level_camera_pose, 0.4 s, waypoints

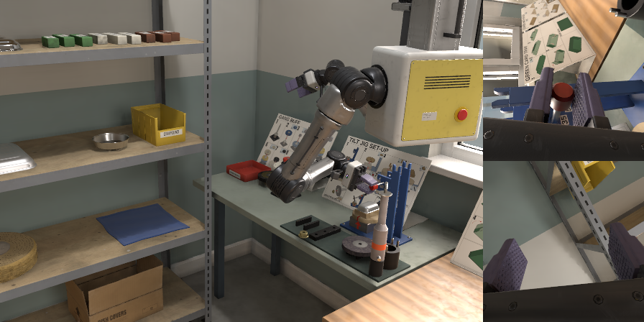R 219 385 1967, -80 49 35, -55 -35 -76, 94. L 473 670 1667, 64 26 -72, -16 97 20, 25. Base. Camera 888, 1 33 94, 100 -2 0
R555596742420549535445465424094 L618667667564526428484597520025 B500500500

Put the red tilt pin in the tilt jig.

L620667669564526428484597520000
